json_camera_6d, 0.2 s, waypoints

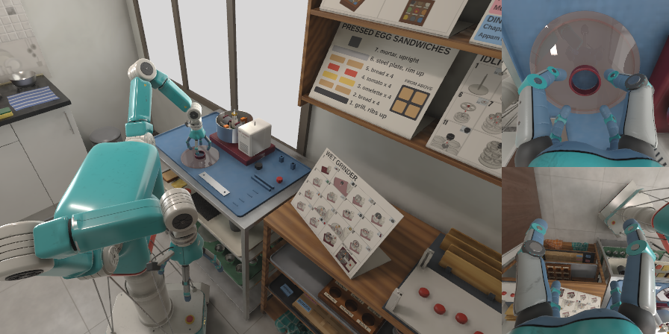R -150 255 798, 0 78 63, -5 -63 78, 126, tips 0 -73 123, 72 0 123, 0 72 123, -72 0 123. L -268 -98 1671, 1 78 62, 5 -62 78, 73, tips 0 43 123, 43 0 123, 0 -43 123, -43 0 123. Base. Camera 1035, 0 -78 -63
{"right": {"position": [-0.150, 0.255, 0.798], "rotation": [-0.999, 0.029, -0.039, -0.048, -0.625, 0.779], "gripper": 0.126, "thumb": [0.000, -0.073, 0.123], "index": [0.072, 0.000, 0.123], "middle": [0.000, 0.072, 0.123], "ring": [-0.072, 0.000, 0.123]}, "left": {"position": [-0.268, -0.098, 1.671], "rotation": [-0.999, -0.022, 0.046, 0.049, -0.621, 0.782], "gripper": 0.073, "thumb": [0.000, 0.043, 0.123], "index": [0.043, 0.000, 0.123], "middle": [0.000, -0.043, 0.123], "ring": [-0.043, 0.000, 0.123]}, "base": [0.000, 0.000, 0.000]}

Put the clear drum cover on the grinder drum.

{"right": {"position": [-0.149, 0.255, 0.799], "rotation": [-0.999, 0.028, -0.039, -0.048, -0.625, 0.779], "gripper": 0.126, "thumb": [0.000, -0.073, 0.123], "index": [0.072, 0.000, 0.123], "middle": [0.000, 0.072, 0.123], "ring": [-0.072, 0.000, 0.123]}, "left": {"position": [-0.268, -0.088, 1.680], "rotation": [-0.999, -0.029, 0.040, 0.049, -0.620, 0.783], "gripper": 0.074, "thumb": [0.000, 0.043, 0.123], "index": [0.043, 0.000, 0.123], "middle": [0.000, -0.044, 0.123], "ring": [-0.043, 0.000, 0.123]}, "base": [0.000, 0.000, 0.000]}
